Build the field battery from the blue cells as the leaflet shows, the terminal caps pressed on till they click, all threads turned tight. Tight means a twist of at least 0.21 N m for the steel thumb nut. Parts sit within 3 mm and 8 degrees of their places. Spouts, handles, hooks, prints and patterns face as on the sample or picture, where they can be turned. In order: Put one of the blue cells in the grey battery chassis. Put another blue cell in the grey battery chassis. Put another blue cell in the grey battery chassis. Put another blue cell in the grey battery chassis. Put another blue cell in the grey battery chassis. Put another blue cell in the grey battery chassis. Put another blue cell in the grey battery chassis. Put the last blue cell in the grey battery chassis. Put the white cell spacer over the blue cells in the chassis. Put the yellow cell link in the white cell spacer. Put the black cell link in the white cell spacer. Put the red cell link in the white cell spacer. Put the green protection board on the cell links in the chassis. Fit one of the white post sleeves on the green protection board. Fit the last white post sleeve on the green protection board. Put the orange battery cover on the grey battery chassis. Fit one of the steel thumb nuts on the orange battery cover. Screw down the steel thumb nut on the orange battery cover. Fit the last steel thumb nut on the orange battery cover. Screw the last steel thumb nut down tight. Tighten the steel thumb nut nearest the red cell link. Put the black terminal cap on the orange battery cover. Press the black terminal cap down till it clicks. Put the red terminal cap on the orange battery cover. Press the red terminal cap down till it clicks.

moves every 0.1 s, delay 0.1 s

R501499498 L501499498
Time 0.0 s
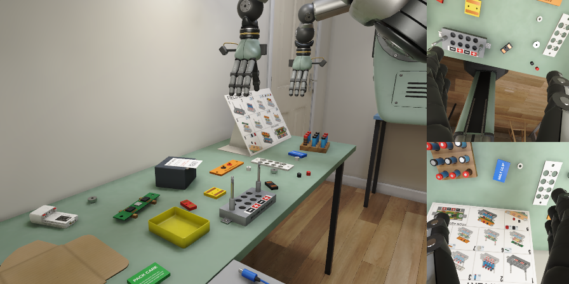C516 R594535572500600500454500411126t500425645i523574647m500574647r477574647e658442538 L527523484500600500548500588126t500576645i523426647m500426647r477426647e523436409

L497499492
L490500483500498500500
L482500472500497500500e489494477
R500498498 L477500462500497500500e488490468
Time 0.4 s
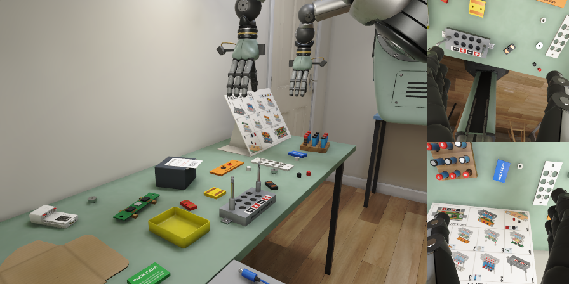C516 R594535572500600499454500411126t500425645i523574647m500574647r477574647e658442538 L524523480500600500546500589126t500576645i523426647m500426647r477426647e521436407

L475500457500496500500e485492463
L474500456500495500500
L473500456500496500500
L473501456500496500500
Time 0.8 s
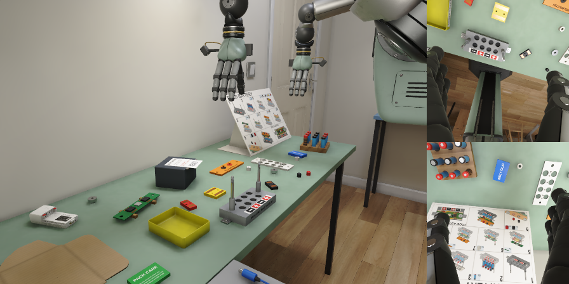C516 R594535572500600500454500411126t500425645i523574647m500574647r477574647e658442538 L513523462500600501540499591126t500576645i523426647m500426647r477426647e514432390

L472501455500496500500
L472500455500496500500
L473500456499495500500
L473500456499495500500e498501467
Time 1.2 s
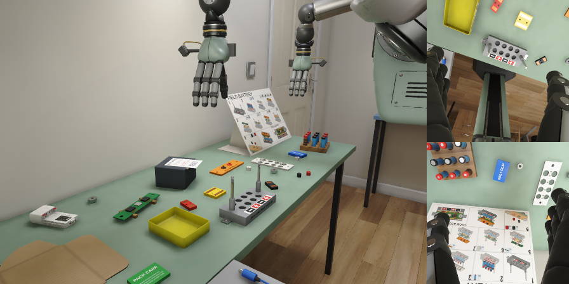C516 R594535572500600500454500411126t500425645i523574647m500574647r477574647e658442538 L500524443500600501535499594126t500576645i523426647m500426647r477426647e509434371

L473501456500496500500
L473500456500496500500
L473501456499496500500
L473501456499496501500
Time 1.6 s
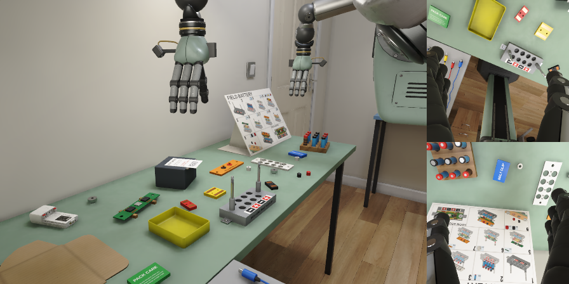C516 R594535572500600500454500411126t500425645i523574647m500574647r477574647e658442538 L489525426500600501529499596126t500576645i523426647m500426647r477426647e508435355

L473500456500496501500
L473500455500496500500e504505473
L473500456500496500500e504504477
L473501456499495500500e503506480
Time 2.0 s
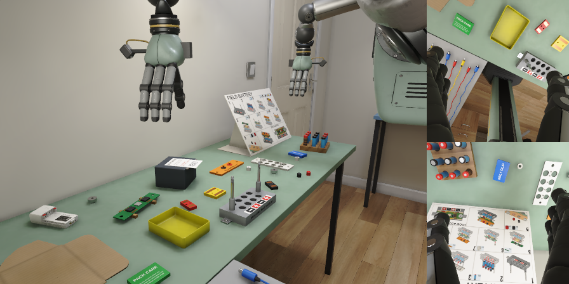C516 R594535572500600500454500411126t500425645i523574647m500574647r477574647e658442538 L475525405500600501522499597126t500576645i523426647m500426647r477426647e509438341

L473501456499495501500e503507482
L474501459500496501500e503507484
L478500464500497500500
L483500472500497500500
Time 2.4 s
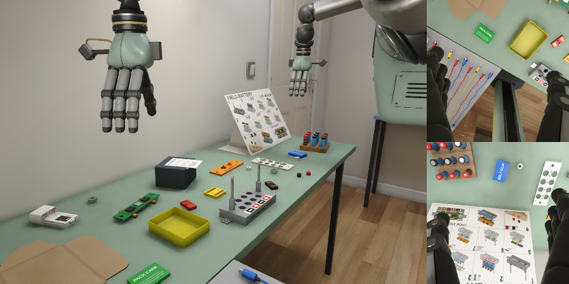C516 R594535572500600500454500411126t500425645i523574647m500574647r477574647e658442538 L463526387500600501516499599126t500576645i523426647m500426647r477426647e510441331

L490500482
L497499493
hold
hold
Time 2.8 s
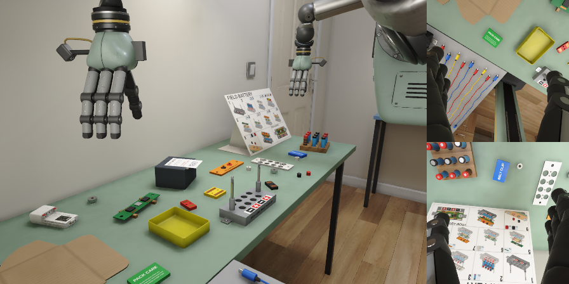C516 R594535572500600500454500411126t500425645i523574647m500574647r477574647e658442538 L459526381500600501514499599126t500576645i523426647m500426647r477426647e511443328

hold
hold
hold
L501499498
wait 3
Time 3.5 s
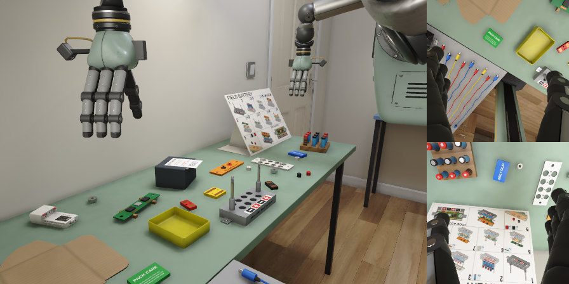C516 R594535572500600500454500411126t500425645i523574647m500574647r477574647e658442538 L459526381500600500514500599126t500576645i523426647m500426647r477426647e511442328

hold
R502500499
R504501500500502501500
R506502500499503501500
R508504500499504501500
R509505501499504502500
